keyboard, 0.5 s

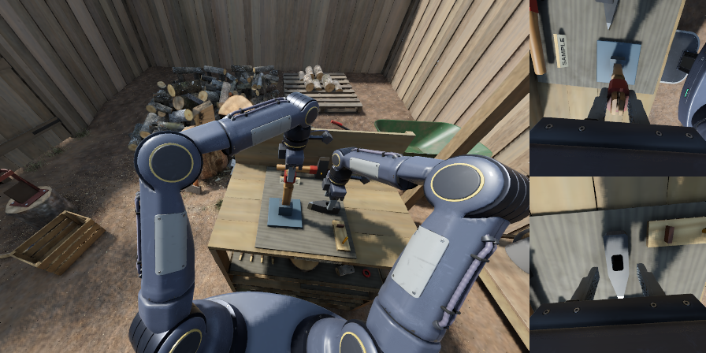R 263 588 439, 0 100 0, -10 0 -100, 58. L 85 417 419, -1 100 0, -8 0 -100, 28. Base. Camera 664, 0 71 70, 100 0 0

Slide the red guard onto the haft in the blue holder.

L> f27 e1 x28
